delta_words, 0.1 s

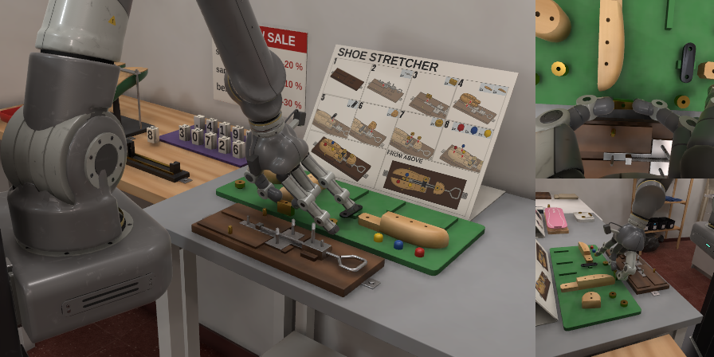R 44 515 1102, 23 94 26, 77 -2 -63, 26, tips 0 -28 157, 30 124 158, 0 22 159, -30 121 160. Camera 547, 0 39 92, 100 -1 0

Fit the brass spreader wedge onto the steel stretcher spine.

R right 0 close 15t500503499i500492506m500497499r500497502
